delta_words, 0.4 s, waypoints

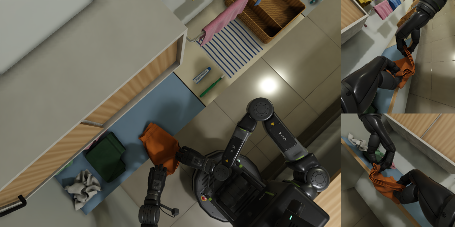R 43 1093 -74, -46 87 19, -80 -50 32, 0, tips 17 41 123, 21 56 125, 5 51 126, -13 48 122, -28 50 110. L -37 1089 -147, 5 97 24, -21 24 -95, 0, tips 17 -46 121, 22 -60 126, 4 -58 125, -13 -53 121, -28 -54 110. Base. Camera 1179, 0 99 12, 100 0 0

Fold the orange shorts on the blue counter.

R left 20 up 30 away 20t502525487i499485494m500490495r500500500l500501500 L left 15 up 25 away 15 cw 1t502479489i499519493m501508497r500500501l500499500 B500500500
